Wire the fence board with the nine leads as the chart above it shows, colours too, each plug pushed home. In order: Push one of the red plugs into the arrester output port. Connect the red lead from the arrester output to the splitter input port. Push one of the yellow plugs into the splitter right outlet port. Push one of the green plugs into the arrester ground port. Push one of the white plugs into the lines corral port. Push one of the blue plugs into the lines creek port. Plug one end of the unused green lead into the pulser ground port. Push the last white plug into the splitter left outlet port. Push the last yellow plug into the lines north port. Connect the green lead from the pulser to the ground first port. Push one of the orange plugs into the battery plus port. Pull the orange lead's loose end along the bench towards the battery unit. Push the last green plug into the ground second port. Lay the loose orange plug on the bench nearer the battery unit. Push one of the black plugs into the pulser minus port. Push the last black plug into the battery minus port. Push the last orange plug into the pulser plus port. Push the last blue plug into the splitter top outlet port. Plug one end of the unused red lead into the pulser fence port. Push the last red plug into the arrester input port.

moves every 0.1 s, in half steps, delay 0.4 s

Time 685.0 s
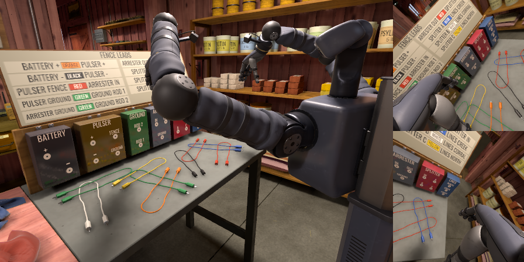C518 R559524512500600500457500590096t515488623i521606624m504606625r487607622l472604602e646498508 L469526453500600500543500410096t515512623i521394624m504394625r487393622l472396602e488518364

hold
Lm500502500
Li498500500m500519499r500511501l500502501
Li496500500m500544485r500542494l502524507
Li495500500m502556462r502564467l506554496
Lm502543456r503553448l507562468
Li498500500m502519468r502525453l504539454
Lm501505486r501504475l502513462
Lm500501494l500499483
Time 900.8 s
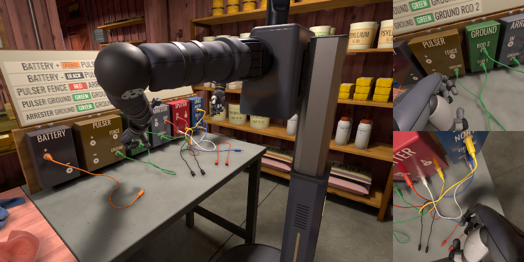C518 R516569538477548416498587550016t517525606i517569608m507543574r490541566l478539559e609508579 L444582449519591537589500454017t517475607i517431607m506456574r490460566l479461559e467505351

L502500502 B500500531
R502500502 B500500514
R501502504 L499500504
hold
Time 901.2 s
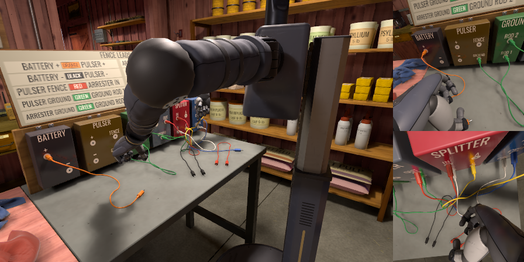C518 R499569525493548413489587549016t517525606i517569608m507543574r490541566l478539559e582508583 L444582425512591541596500471017t517475607i517431607m506456574r490460566l479461559e487505332

R502500502
hold
hold
hold
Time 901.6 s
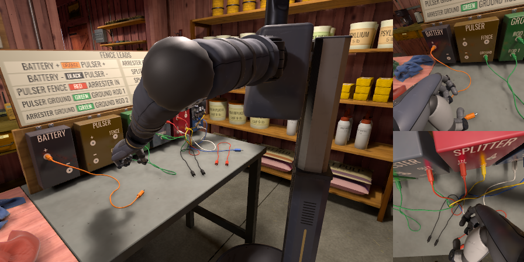C518 R496569522496548413487587549016t517525606i517569608m507543574r490541566l478539559e574508583 L445582420510591541597500475017t517475607i517431607m506456574r490460566l479461559e493505327

hold
hold
L500520500
L500542498
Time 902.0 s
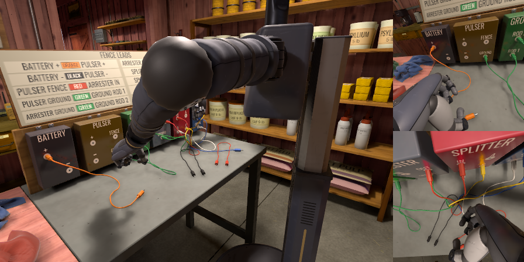C518 R496569522496548413487587548016t517525606i517569608m507543574r490541566l478539559e574508583 L445583420510591541597500475017t517475607i517431607m506456574r490460566l479461559e493505327

L501564496e487530512
L500574498e489544512
L502568498e498552510
L500554500e512556502
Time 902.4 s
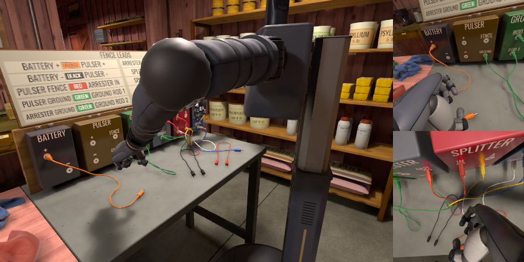C518 R496569522496548413487587548016t517525606i517569608m507543574r490541566l478539559e574508583 L445585420510591541597500475017t517475607i517431607m506456574r490460566l479461559e492505327

L500548498e518556500
L503546496e518552502
L500542498e518548504
L500530500e514534503
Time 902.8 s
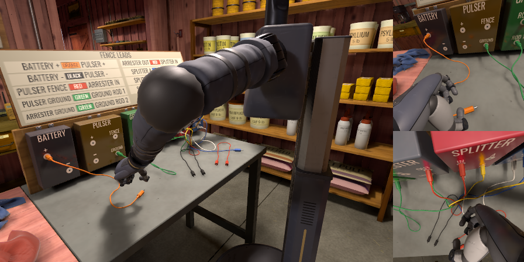C518 R496569522496548413487587548016t517525606i517569608m507543574r490541566l478539559e574508583 L445600420511591541597500475017t517475607i517431607m506456574r490460566l479461559e490514330

Le506516501
L500502500
hold
hold
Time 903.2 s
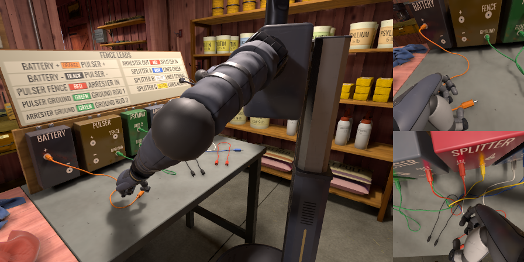C518 R496569522496548413487587548016t517525606i517569608m507543574r490541566l478539559e574508583 L445608419510591541597500475017t517475607i517431607m506456574r490460566l479461559e494525330

L497506504
L496514509500504500500
L495522513500506500500e495522513
L495528513500506500500e501530515
L498530510e503530513
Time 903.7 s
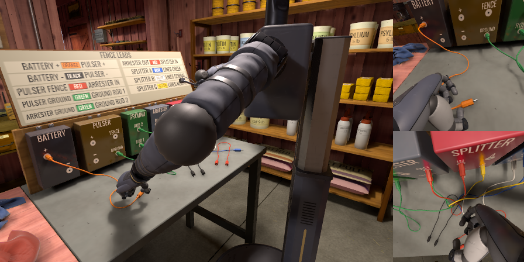C518 R496569522496548413487587548016t517525606i517569608m507543574r490541566l478539559e574508583 L445610420510591541597500475017t517475607i517431607m506456574r490460566l479461559e495527331

L499522504e505522507
L500514500e504512503
Le502504500
hold
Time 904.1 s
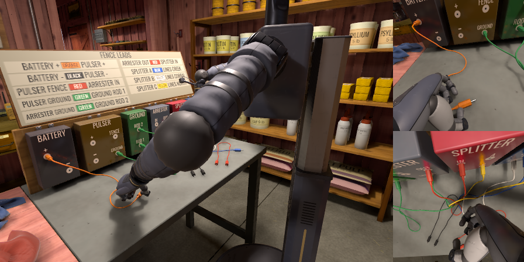C518 R496569522496548413487587548016t517525606i517569608m507543574r490541566l478539559e574508583 L444615422512591541596500472017t517475607i517431607m506456574r490460566l479461559e494531333

hold
Lt501496500i500505500
Le504504499
Li500505500
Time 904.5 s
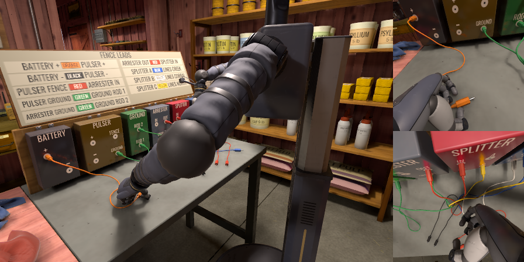C518 R496569522496548413487587548016t517525606i517569608m507543574r490541566l478539559e574508583 L444618422512591541596500471017t517475606i517431607m506456574r490460566l479461559e494534334

Lt500497500i501505500
Li501505500
Li501505500
Lt500498500i500505500
Lt500497500i500505500
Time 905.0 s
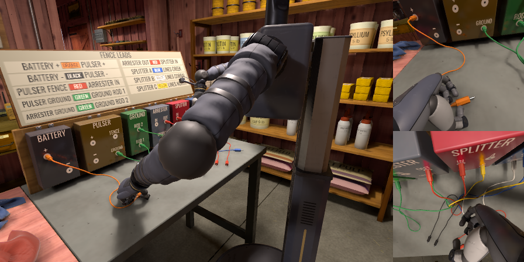C518 R496569522496548413487587548016t517525606i517569608m507543574r490541566l478539559e574508583 L444618422512591541596500472011t518472606i517435607m506456574r490460566l479461559e495535334

Lt500496500i500505500
Lt500498499i501502499
L500500500t500494497i501506496m500500497r500500498l500499498
Lt501489494i502510493r500500497l501500497
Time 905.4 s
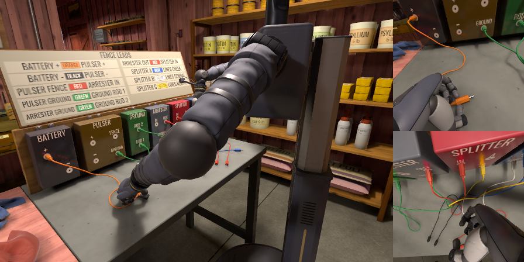C518 R496569522496548413487587548016t517525606i517569608m507543574r490541566l478539559e574508583 L444618422512591541596500472006t518469606i519440608m506456574r490460566l479461559e495535334

Lt501491495i502509494m500500497
Lt500496498i501505497m500500497r500500497l501500497
Lt500498499i501504498m500500497r500500497
Lm500500497l500500498
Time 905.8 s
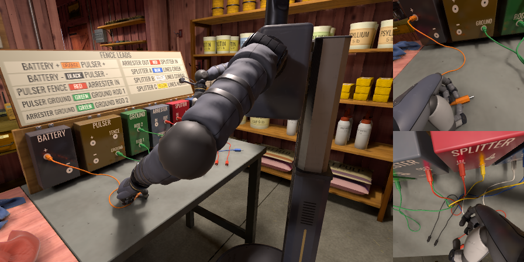C518 R496569522496548413487587548016t517525606i517569608m507543574r490541566l478539559e574508583 L444618422512591541596500472003t518467606i518443608m507456573r490460565l479461558e495535334

Lm500500497r500500497l500500498
Lm500500497l500500498
hold
L500498500t500496498i501506497m500500497r500499498l500499498
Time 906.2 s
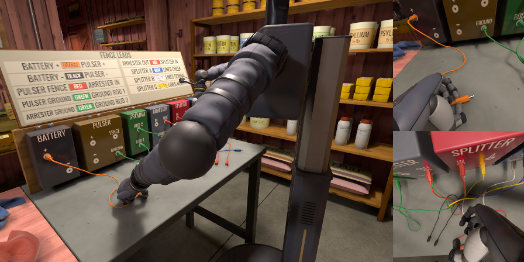C518 R496569522496548413487587548016t517525606i517569608m507543574r490541566l478539559e574508583 L444618422512591541596500471002t518466606i519442607m507456569r490460562l479461555e495535334

L500488500498496498500t500494496i501508495
L500472498499490494500t501493496m500499498
L498452502498480491500t501491496i502511495r499499499l500499499
L491436506497472487500m500499499
L473424521497462483500t501490496l500499499
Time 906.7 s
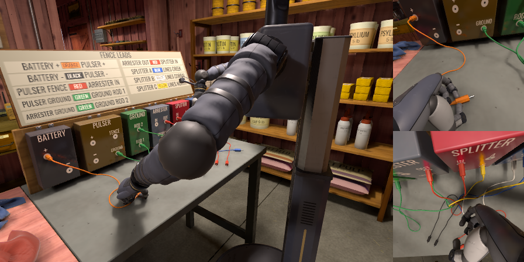C518 R496569522496548413487587548016t517525606i517569608m507543574r490541566l478539559e574508583 L444618422512591541596500471002t518466606i519442608m507456565r490460559l479460553e495535334

L455424531500452480500t501488494i503513493r500499499
L440432544501448476500t501486492i503515491
L430442551503450476500t502484491i504516490r500498499
L427446554505450477500t502482489i504518488
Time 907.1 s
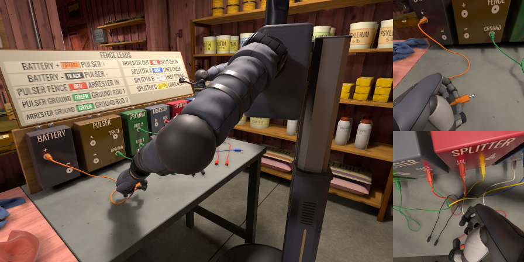C518 R496569522496548413487587548016t517525606i517569608m507543574r490541566l478539559e574508583 L444610423512591541598495482002t518466606i519443607m507455563r490459557l478459551e494531333

L428448552507450477500t502480488i504519487
L428452552508450479500
L428458552510450482500
L432474551512452484500
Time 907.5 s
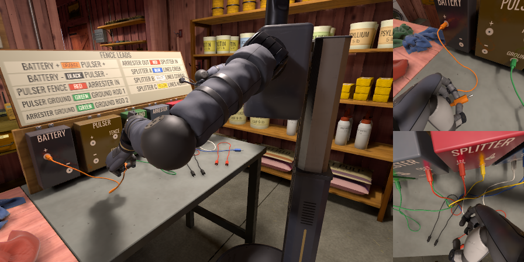C518 R496569522496548413487587548016t517525606i517569608m507543574r490541566l478539559e574508583 L433595430511588545596479517002t518466606i518443608m507455563r490458556l478459551e485535342

L441490547511458486500
L453500537508468489500
L468504528507478495500
L485504513504488499500t502482489i503518488
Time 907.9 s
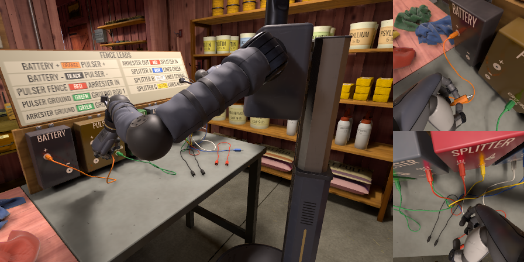C518 R496569522496548413487587549016t517525606i517569608m507543574r490541566l478539559e574508583 L415583444506583555575460552002t518466606i519443608m507455563r490457556l478459551e473538361

Lt502487493i503514492m500500499r500500499l500499499
L500500498t501491496i501510495r500499499
Lt501492496
Ll500500501
